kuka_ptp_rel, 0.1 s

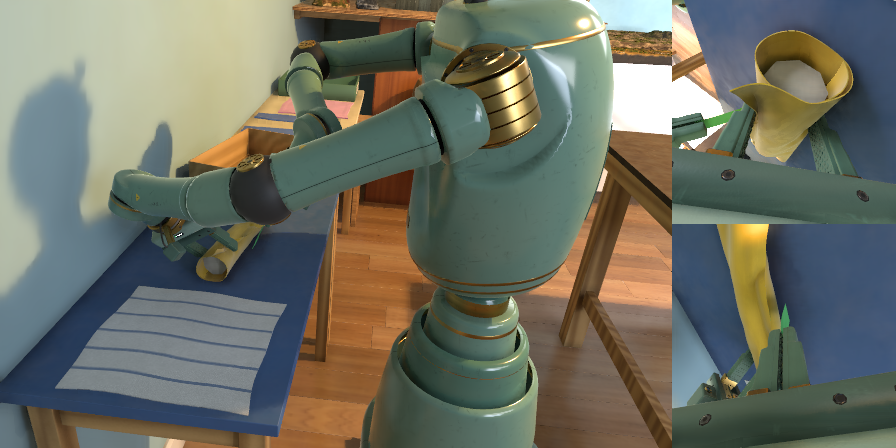R joints 91 8 -107 112 85 -109 59, 429 8 87, 45 -5 -89, -89 5 -45, 1. L joints 75 14 -81 46 146 -106 -25, 510 62 36, -49 -50 -71, 84 -5 -54, 50. Torso joints 265. Base. Camera 212 940 555, 8 -89 -44, -99 -12 6

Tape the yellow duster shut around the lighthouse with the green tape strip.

R: PTP_REL {A1 -0.22, A2 0.14, A3 0.08, A4 -0.14, A5 -0.38, A6 0.40, A7 -0.51}
R: GRIP(0.4)
L: GRIP(40.6)
